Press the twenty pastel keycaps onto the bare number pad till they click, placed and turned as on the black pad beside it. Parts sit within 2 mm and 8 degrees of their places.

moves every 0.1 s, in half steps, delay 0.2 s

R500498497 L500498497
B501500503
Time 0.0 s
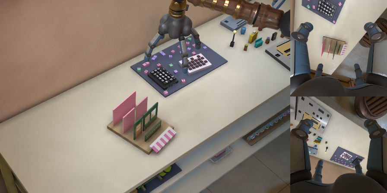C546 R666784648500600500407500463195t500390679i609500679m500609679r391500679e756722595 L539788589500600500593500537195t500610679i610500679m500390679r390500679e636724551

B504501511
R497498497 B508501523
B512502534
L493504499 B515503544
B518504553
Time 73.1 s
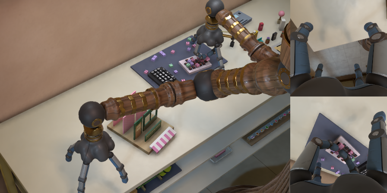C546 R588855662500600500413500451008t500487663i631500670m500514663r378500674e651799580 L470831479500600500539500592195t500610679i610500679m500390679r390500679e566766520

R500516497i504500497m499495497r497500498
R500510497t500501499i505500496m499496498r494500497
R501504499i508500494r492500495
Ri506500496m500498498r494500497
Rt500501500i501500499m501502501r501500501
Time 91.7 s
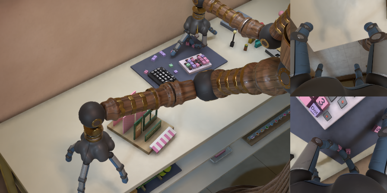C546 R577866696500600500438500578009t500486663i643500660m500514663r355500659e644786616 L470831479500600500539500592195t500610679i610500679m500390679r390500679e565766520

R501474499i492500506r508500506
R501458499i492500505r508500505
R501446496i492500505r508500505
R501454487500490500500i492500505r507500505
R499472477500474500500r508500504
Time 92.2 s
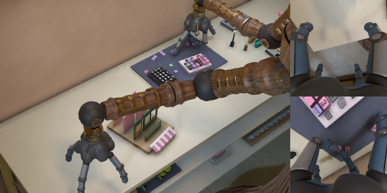C546 R577859696500600500438500578009t500486663i631500669m500514663r369500669e645787615 L470831479500600500539500592195t500610679i610500679m500390679r390500679e565766520

R499488458500450500500i494500504r506500503e515508487
R499494439501426499500r502500501
R499496431501414499500i497500502r502500501
R497498427499412499500
R497500427499412499500
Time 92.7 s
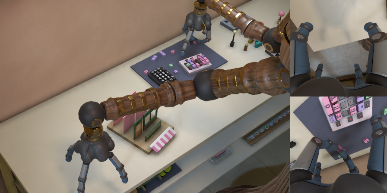C546 R577854686500600501410499543009t500486663i622500674m500514663r376500673e649791608 L470831479500600500539500592195t500610679i610500679m500390679r390500679e565766520

R499504428500412500500
R499504436500422500500e511514464
R500504448499436499500
R500502465499458499500
R499500480499478499500
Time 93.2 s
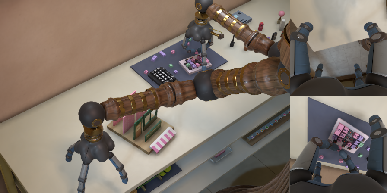C546 R576855667500600501406500465009t500486663i621500675m500514663r379500674e653796595 L470831479500600500539500592195t500610679i610500679m500390679r390500679e565766520

hold
R501498496
hold
hold
R503508497
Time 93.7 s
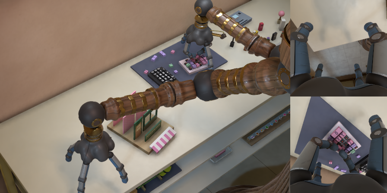C546 R576855664500600500413500451009t500486663i621500675m500514663r379500674e653796593 L470831479500600500539500592195t500610679i610500679m500390679r390500679e565766520

R503518497t500503498i501500499m500497498r499500499
R501516496t500502498i504500498r496500498
R500508497501498501500i507500496m500498499r493500496
R501504499i509500495r491500495
Rt500501499i505500497m500499499r494500497
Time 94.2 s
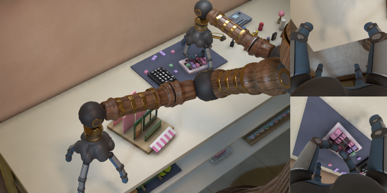C546 R576859663500600500413500451009t500486663i625500673m500515663r376500673e652796592 L470831479500600500539500592195t500610679i610500679m500390679r390500679e565766520

Rt500500501i499500501r501500501
Rt500499501i494500503m500501500r506500503
Rt500495501i504500497m500505501r496500497
Ri512500491m500505500r488500491
Ri516500489m500504500r485500490
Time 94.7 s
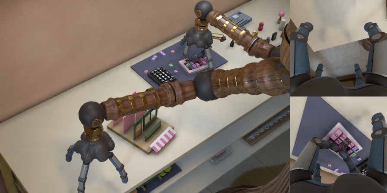C546 R576859664500600500413500450010t500485663i626500672m500515663r374500672e652796592 L470831479500600500539500592195t500610679i610500679m500390679r390500679e565766520

Ri513500491r488500491
Ri508500493r492500494
Ri505500496r495500496
Rr496500497
hold
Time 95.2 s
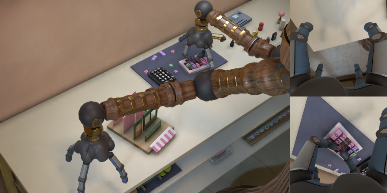C546 R576859664500600500413500450018t500482663i644500659m500519663r356500659e652796592 L470831479500600500539500592195t500610679i610500679m500390679r390500679e565766520

R500496497
R500492497
R503486497
R503480500500502500500t500498500m500502500
R499482513500512500500
